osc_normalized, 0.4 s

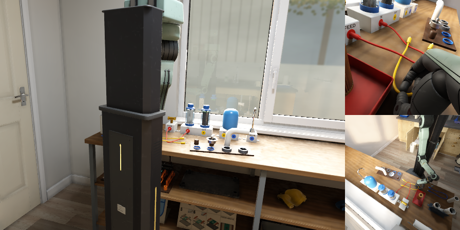R 431 329 6, 33 15 -93, 43 -90 1, 0, tips 22 45 129, 25 63 131, 8 53 85, -13 48 75. Base. Camera -767 -609 542, 82 53 -23, 55 -84 4

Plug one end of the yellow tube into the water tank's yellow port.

[-0.092, 0.231, 0.223, -0.043, -0.088, 0.081, 1.00, -0.004, -0.053, 0.043, -0.011, 0.047, 0.049, 0.001, 0.001, -0.031, 0.000, 0.007, -0.015, 0.000, 0.000, 0.000]
